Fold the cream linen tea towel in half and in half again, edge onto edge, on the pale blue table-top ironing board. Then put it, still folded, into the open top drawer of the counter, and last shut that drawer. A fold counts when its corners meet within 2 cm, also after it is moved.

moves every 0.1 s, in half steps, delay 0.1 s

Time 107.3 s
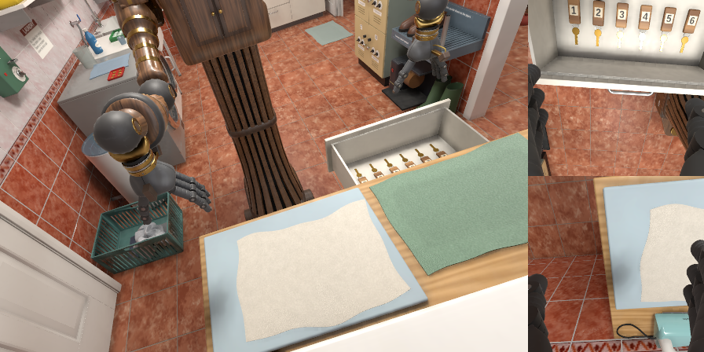C545 R418621352500600500598500522126t500425645i523574647m500574647r477574647e400590431 L596645470500600500403500478126t500576645i523426647m500426647r477426647e588547545

hold
R500504500 L500504500
R500516500e500516500 L500516500e500516500
R500532503e500536500 L500532500e502526496
R500546500e500546500 L499546499e500550503
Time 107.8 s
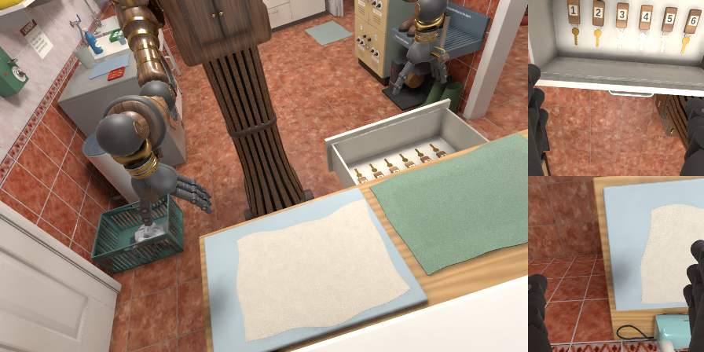C545 R418625352500600500598500522126t500425645i523574647m500574647r477574647e400594431 L596649470500600500403500478126t500576645i523426647m500426647r477426647e588551545

R501552499e500546503 L500552497e492594521
R500552500e500546503 L500552500e488614525
R500544503e499544501 L500546500e490590515
R499538501e500540500 L500540500e501536499
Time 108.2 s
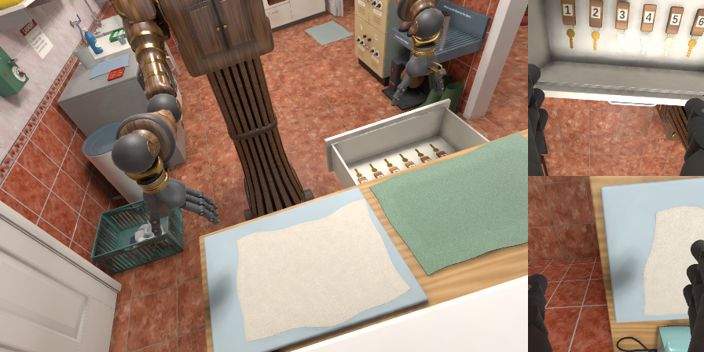C545 R418635352500600500598500522126t500425645i523574647m500574647r477574647e400602432 L596659470500600500403500478126t500576645i523426647m500426647r477426647e586567549

R499540501e500542500 L499540501e503528497
R499538499e500540500 L499536499e507496485
R500526500e500534497 L499526499e512468472
hold
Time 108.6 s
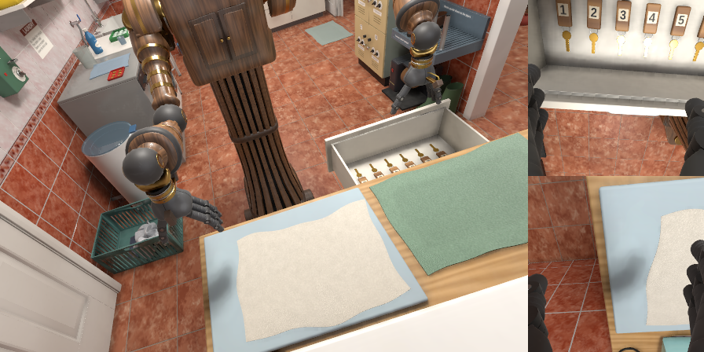C545 R418644352500600500598500522126t500425645i523574647m500574647r477574647e400611431 L596667470500600500402500478126t500576645i523426647m500426647r477426647e587573548

hold
hold
hold
hold
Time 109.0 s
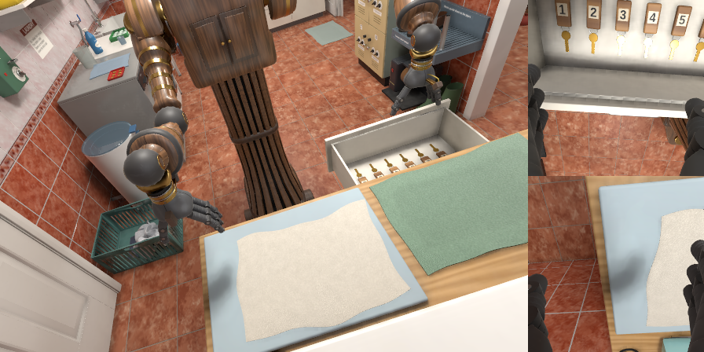C545 R418644352500600500598500522126t500425645i523574647m500574647r477574647e400613431 L596668470500600500403500478126t500576645i523426647m500426647r477426647e588569545

hold
Li500495498r500495498
Li500485492r500485492
Li500483491r500483491
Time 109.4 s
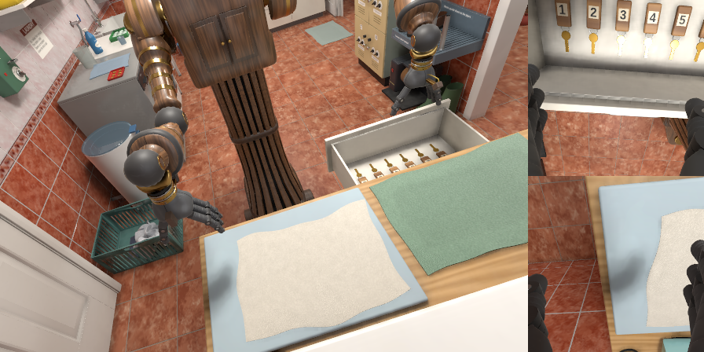C545 R418644352500600500598500522126t500425645i523574647m500574647r477574647e400613431 L596668470500600500403500478126t500576645i523421645m500426647r477421645e588570545

Li500477486r500477486
hold
Li500489491r500489491
hold
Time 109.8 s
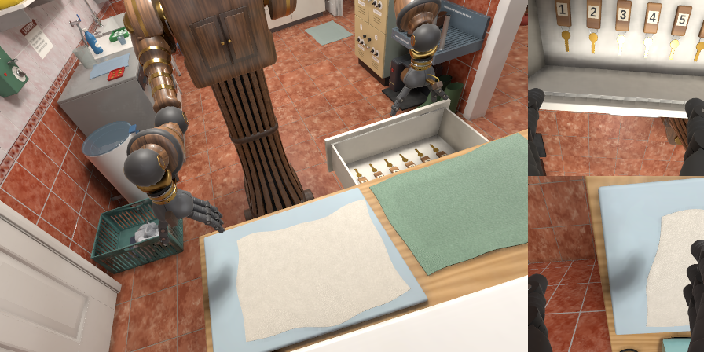C545 R418644352500600500598500522126t500425645i523574647m500574647r477574647e400613431 L596668470500600500403500478126t500576645i523400632m500426647r477400632e588570545

Li500496497r500496497
hold
Ri500506498r500506498
Ri500516492r500516492 Li500499499r500499499
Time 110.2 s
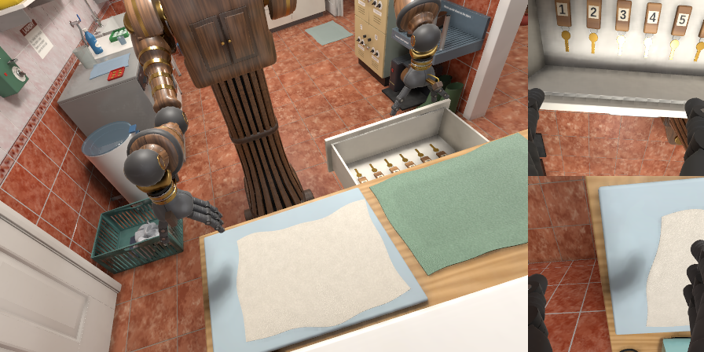C545 R418644352500600500598500522126t500425645i523574647m500574647r477574647e400613431 L596668470500600500403500478126t500576645i523398630m500426647r477398630e588570545

Ri500516491r500516491
Ri500523485r500523485
Ri500516489r500516489
Ri500512491r500512491
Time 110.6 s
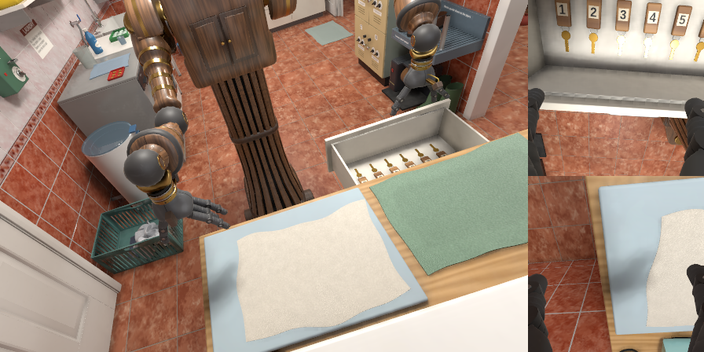C545 R418644352500600500598500522126t500425645i523595635m500574647r477595635e400613431 L596668470500600500403500478126t500576645i523398629m500426647r477398629e588570545

hold
hold
R506504497497508497500t500505500m500495500 L493498481490508504500t500495500m500505500
R511508495497516494500t500512500m500488500 L484498460480518508500t500488500m500512500
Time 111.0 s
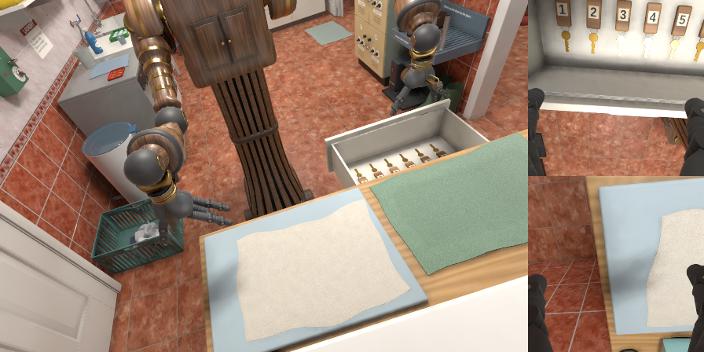C545 R418644352500600500598500521126t500424645i523602629m500574647r477602629e400613431 L595668469500600499402499479126t500575645i523398629m500426647r477398629e588570545

R516512493495522491500 L473498440473526512500m500512500
R520514492493526490500t500510499m500490499 L465498425467532512500t500490499m500511499
R526516492495528489500t500508499m500489499 L460498414463536510500t500492500m500511500
R527516488495532486500t500507500m500489500 L456494401462538509500t500493500m500511500
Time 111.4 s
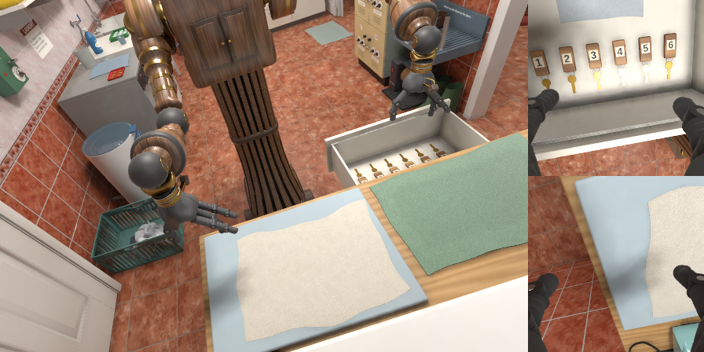C545 R423647350506600495600494504105t500437645i523603629m500560647r477603629e400615432 L589667455489597479401489501104t500563645i523398629m500441647r477398629e584588550

R529518487495536483500t500506500m500488500 L448492390460540507500t500494500m500512500
R529518487496536482500t500506500m500487500 L445490390462540506500t500494500m500512500
R527518488498536483500t500507500m500488500 L445492390463540505500t500493499m500512500
R529518489498538483500t500508500m500488500 L444494391465540500500t500492499m500512500
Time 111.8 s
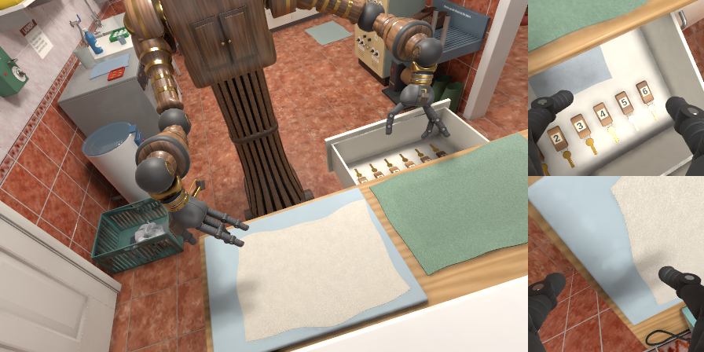C545 R429651347516598489596481478084t500444645i523603629m500545646r477603629e401617434 L577665431473587458407488534084t500556646i523398629m500454647r477398629e574614541

R529518489498538480500t500509500m500494500 L442496392468540498500t500491500m500511500
R529518489499538479500t500509500m500495500 L442498392470540498500t500491500m500505500
R527518488501538480500t500510500m500495500 L439498392472540496500t500491500m500504500
R527516488502536479500t500510500m500496500 L438500394472538494500t500491500
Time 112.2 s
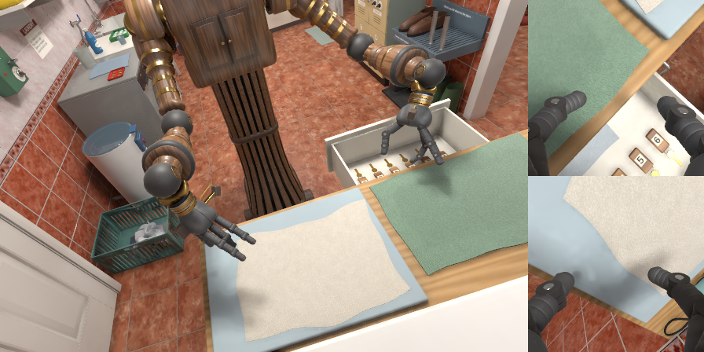C545 R436655345526595482582468452067t500452645i523603629m500537647r477603629e401620436 L564665406459576449422500563064t500547645i523398629m500465647r477398629e560630519

R529516489503536477500t500509500 L438502394473538492500t500491500
R527516491503538477500t500501500m500497500 L436502395473538489500t500499500m500504500
R527516491502538476500t500509499i500497503m500483497r500497503 L434498395473538487500t500490498i500503503m500517496r500503503
R529514489504538475500t500505500i500500499m500499500r500500499 L432496396474536484500t500495500i500500499m500500499r500500499
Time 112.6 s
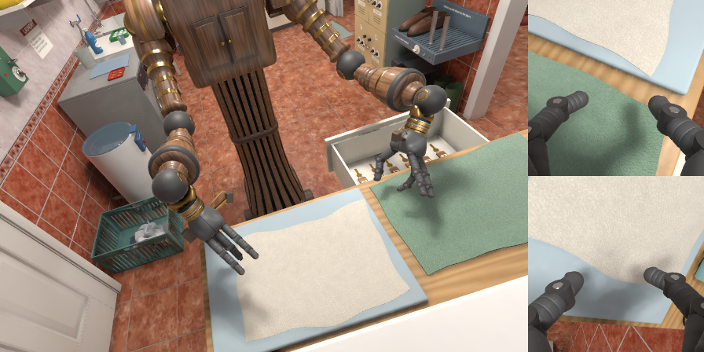C545 R442659342536590475558458430055t500460645i523603629m500533647r477603629e401622438 L550665383448568449444518581054t500540645i523398629m500468647r477398629e546632494

R527514491506536475500t500512498i500498502m500487497r500498502 L432492402474534481500t500488498i500502502m500512497r500502502
R524512494506534478500t500502500i500501499m500508501r500501499 L436490415476532481500t500499501i500499499m500491502r500499499
R520508495505528482500i500503497m500507501r500503497 L444490432478528482500i500497497r500497497
R516506496505520485500i500503497r500503497 L455490452483522485500t500503501i500497497r500497497
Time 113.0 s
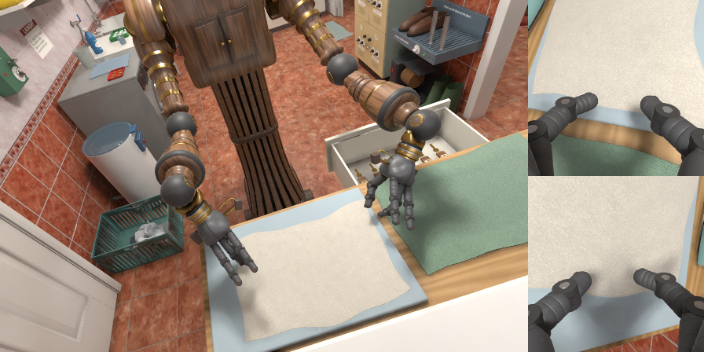C545 R448661340544584468529453417041t500468644i523600631m500526645r477600631e402625440 L535663362443565451470540587041t500533644i523400631m500473646r477400631e535622472

R510504499503514489500t500498500 L471492472490514490500
Ri500503497r500503497 L488496487i500497497r500497497
hold
R500498500 L501498501
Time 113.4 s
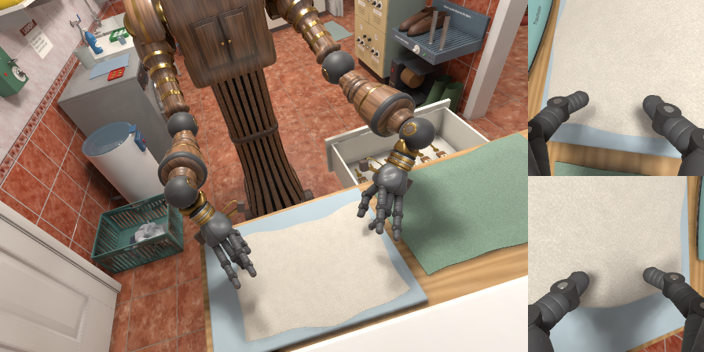C545 R450662339546582466519453414050t500465645i523600631m500533647r477600631e402626441 L530662357442566452481547586050t500535645i523400632m500467647r477400632e531615464

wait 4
R499498501
hold
hold
R506510500t500498500m500502500 L504510499t500503500m500498500
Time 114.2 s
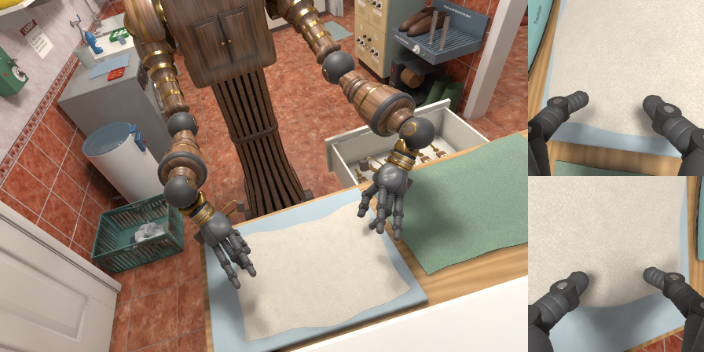C545 R450662339546582466519453414050t500465645i523600631m500533647r477600631e402626441 L530662357443566451480547586050t500535645i523400632m500467647r477400632e531616465

R510520499 L510522499
R513530499m500502500 L511530500t500502500m500498500
R510534499 L510534499497500500500
R507528502 L507528499
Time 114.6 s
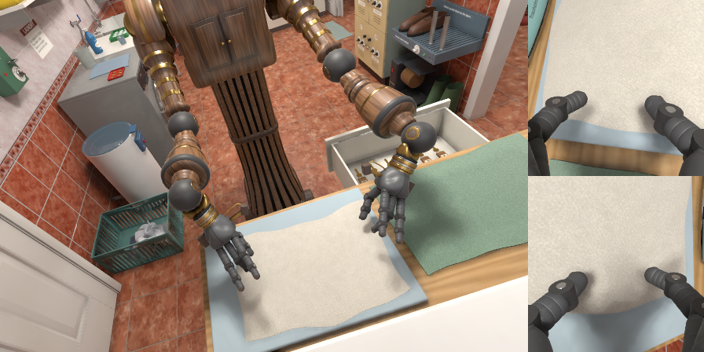C545 R452667339546582466519453414053t500464645i523600631m500535647r477600631e403625441 L532668357442566451480547586053t500537645i523400632m500465647r477400632e532611462

R503518500 L503518500
hold
L499502501
hold
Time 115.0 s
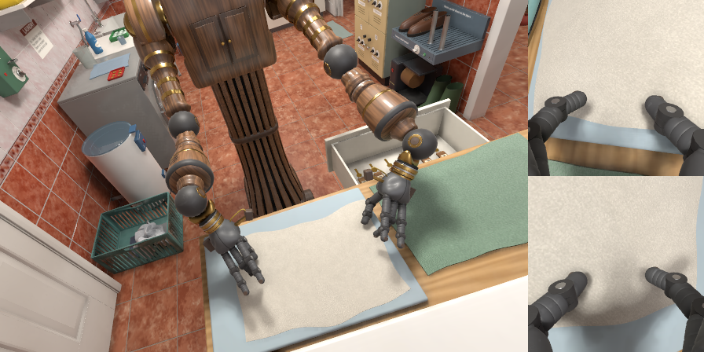C545 R453671338546582466519453414054t500464645i523600631m500535647r477600631e403625441 L532671357442565451480548586054t500537645i523400632m500465647r477400632e533609461

hold
R501500501
R501502501 L500502500
R499506501 L500504500
R499506501 L499504501
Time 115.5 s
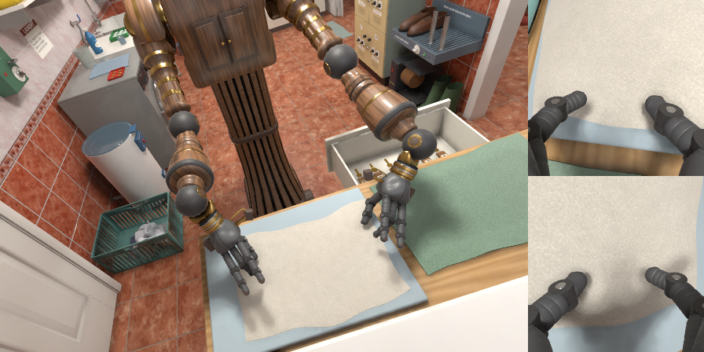C545 R453671339546582466519453414054t500463645i523600631m500535647r477600631e404625441 L532672357442565451480548586054t500537645i523400632m500465647r477400632e533609461

R500506500 L499506501
R500506500 L500508500
R500504500 L500506500
R500506500 L500508500
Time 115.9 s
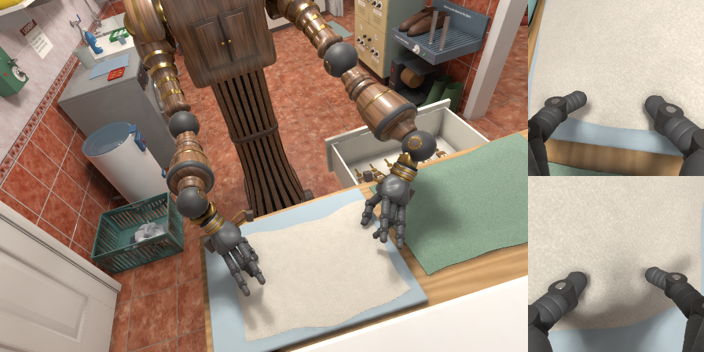C545 R453673339546582466519453414054t500464645i523600631m500535647r477600631e403625441 L532673357442565451480548586054t500537645i523400632m500465647r477400632e533606459

R500508500t500499500 L501510501t500501500e505464482
R501500499 L501500499t500502500e500510506
Rt500498501 Le498532516
Rt500497501
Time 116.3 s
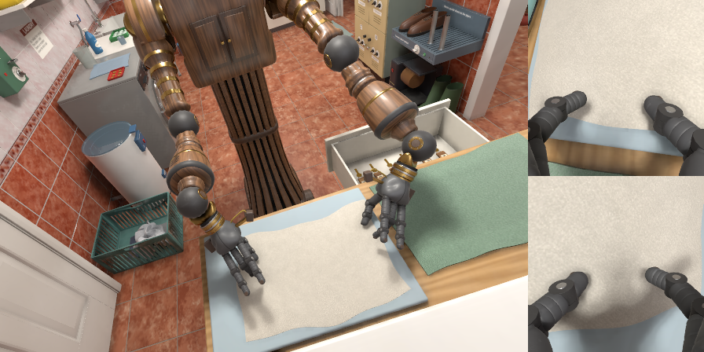C545 R453673339546582466519453414053t500464644i523600631m500535647r477600631e403625441 L532673357442565451480547586053t500536645i523400632m500465647r477400632e533604458

R500500500
hold
Lt500502500
R496502504 L497502503
R488502511497498500500 L490502510501500499500
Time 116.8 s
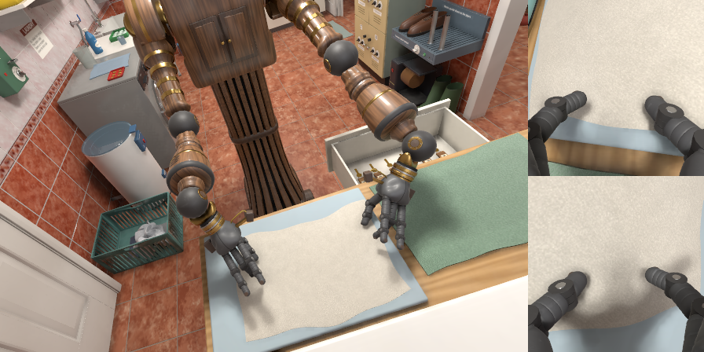C545 R453672339546582466519453414054t500463645i523600631m500535647r477600631e403625441 L532673357442565451480548586053t500537645i523400632m500465647r477400632e533606459

R478502518t500497500 L478502518t500503501
R467502526 L465502527
R458502531 L459500533
R457502533t500496500 L458500534t500504501
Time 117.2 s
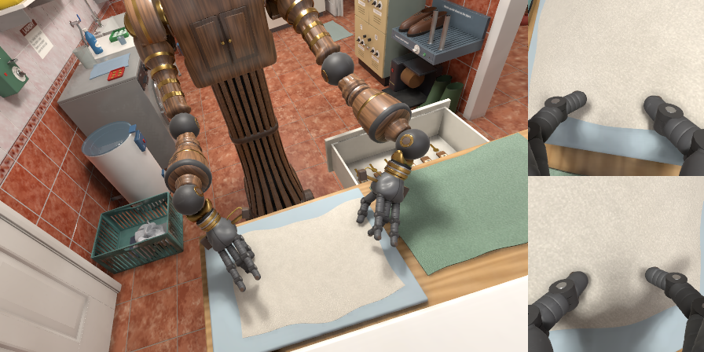C545 R449673342546581465520452414053t500464645i523600631m500535647r477600631e401630445 L529673360443566451481547586052t500535645i523400632m500465647r477400632e530619467

R459502533 L458502534t500505501
R459502533t500495500 L459502533
R459502533 L458502534
R458502531t500495501 L457502533
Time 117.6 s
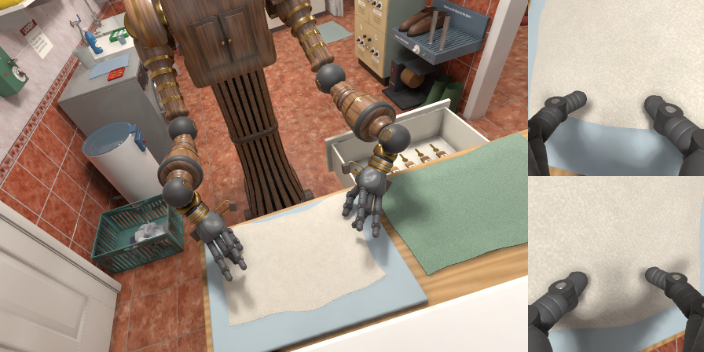C545 R440672349546581465520452415054t500464645i523600631m500535647r477600631e394637452 L520673367443566451481547586053t500536645i523400632m500465647r477400632e526631477

R458502531 L457502533t500505500
R459504533 L459502533
R462504530 L462502530
R470504523 L470502523t500505500
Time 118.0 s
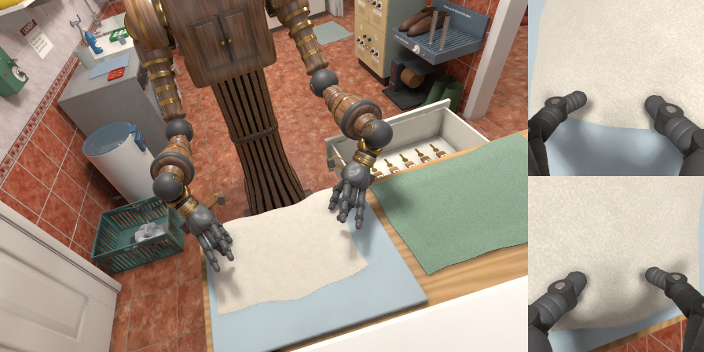C545 R432672356547581465520452415054t500463645i523600631m500535647r477600631e387642458 L511673374443566451481547586054t500537645i523400632m500465647r477400632e521639485

R480504516 L481502515
hold
Rt500494500 L496502501
hold
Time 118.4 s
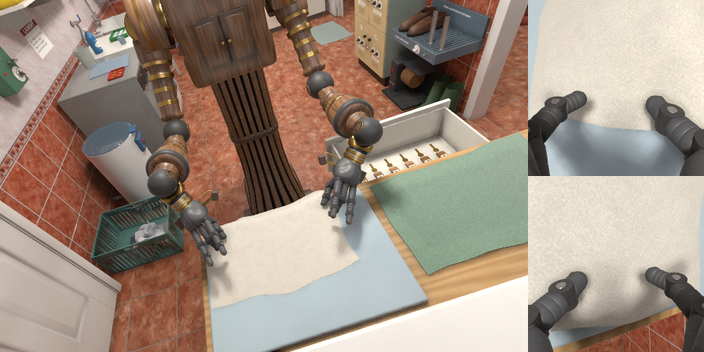C545 R427672359547581465520452415054t500464645i523600631m500535647r477600631e383644462 L507673378443566451481547586054t500537645i523400632m500465647r477400632e518642489

hold
hold
hold
Rt500494501
R496496504t500498501i500502498m500499500r500502498 L498496504499500501500t500497500i500497497m500505500r500497497
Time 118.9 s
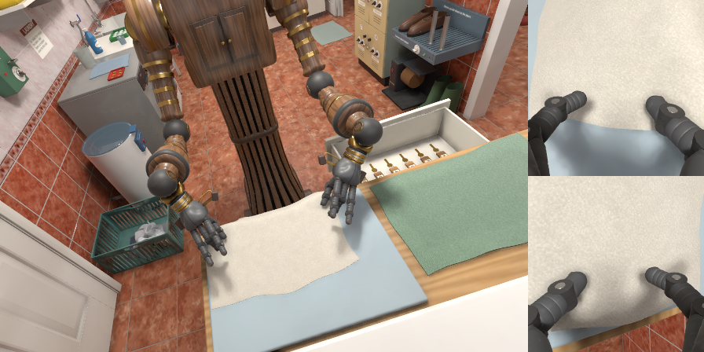C545 R427672359547581465520452415054t500463645i523600631m500535647r477600631e383644461 L507673378443566451481547586054t500537645i523400632m500465647r477400632e518642489

R494484511499500499500t500506499i500501499m500489498r500501499 L498484510497502503500t500496500
R488478528495498494500t500518496i500499501m500474493r500499501 L499476528493502501500m500504500
R479482553489496491500t500529491i500496503m500462485r500496503 L498482557486504502500t500499500
R471490574483494488500t500501501i500503497m500505502r500503497 L495490579480506505500t500494499i500498498m500509498r500498498
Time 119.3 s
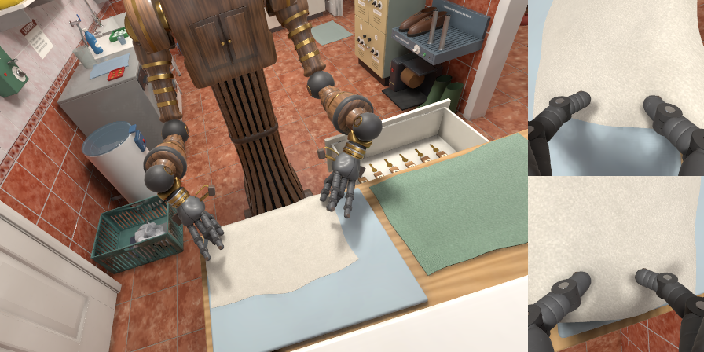C545 R426670363549579464520449416031t500471643i523599633m500520643r477599633e381645464 L507670382442563449481550584048t500535645i523400632m500469647r477400632e519643492

R469494581483494485500r500504496 L495494585479506506500t500498500i500497497m500501500r500497497
R470498578483494485500 L495500582477506505500t500495499i500498498m500507498r500498498
R471506574482494487500 L495508579476508506500t500500501m500496501
R477524563476494487500 L494524566472508502500
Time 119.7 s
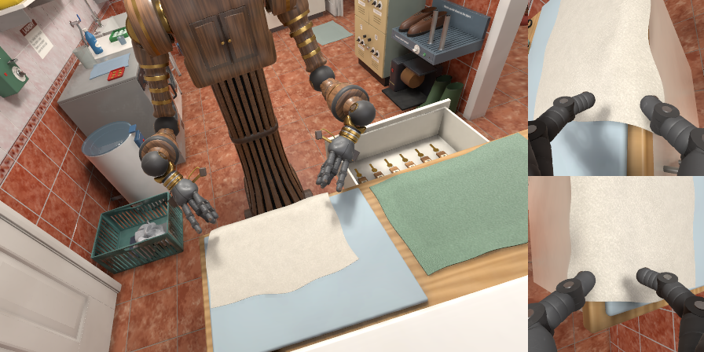C545 R419669381558569456517437424040t500470645i523602630m500528647r477602630e365650483 L506669400437552442483563576039t500531644i523401633m500474646r477401633e523650513

R486552543466496488500t500498500 L495552544465504498500
R495566515466498491500 L498566516466500496500i500497498r500497498
R502562482479500495500 L505560482479500495500
R507548466492500497500 L508548465492500497500i500496496r500496496
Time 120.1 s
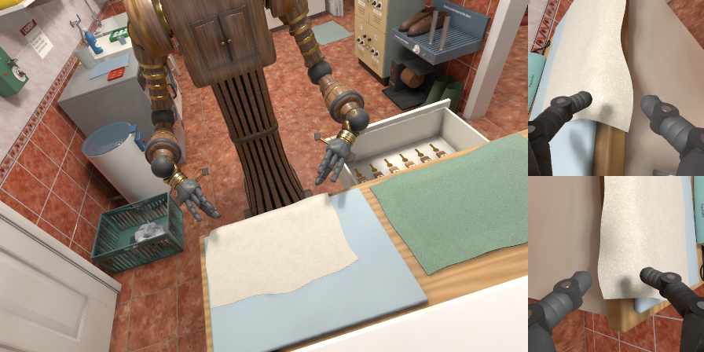C545 R417680386564552444514420441044t500468645i523602629m500530647r477602629e358651501 L505680406436538433486580559044t500532645i523400632m500470647r477400632e522652528

R505538473 L506538472497500500500
R503526489 L503526489
R500516500 L500516500
R500510503 L500510503
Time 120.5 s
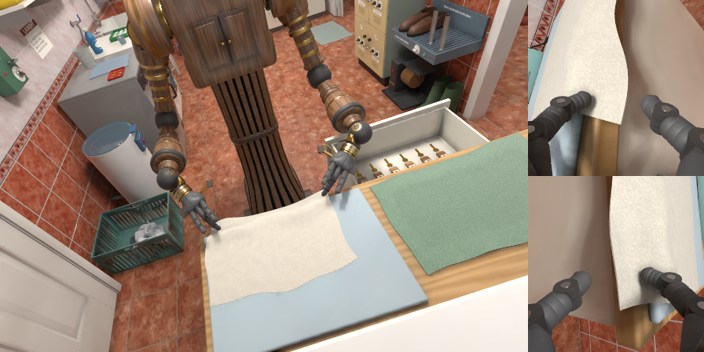C545 R418686382564551443513420442045t500468645i523602629m500531647r477602629e360652499 L506687402436537433486581558045t500532645i523398629m500469647r477398629e521652523

hold
R500504497500500500500
hold
Rm500497499 Lm500502499
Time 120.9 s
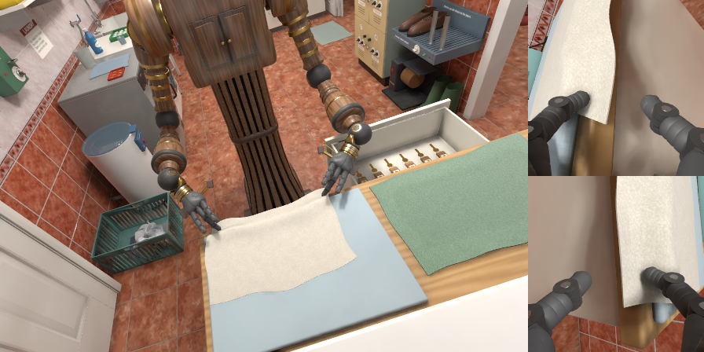C545 R418687383564551443513419443047t500468645i523602629m500533647r477602629e361652499 L506688402436537432486581557047t500532645i523398629m500468647r477398629e520652523

Rm500496499 Lm500503499
Rm500495499
Lm500503500
R500500500
R501498499497500500500t500502500m500497500 L500498500497500497500t500498500m500502500
R504498496489500497500t500505499i500498502m500493499r500498502 L502496496490498495500t500494499i500502502m500508499r500502502
R504496493483502497500t500505500i500501500m500495500r500501500 L502496493483498494500i500499500m500505500r500499500
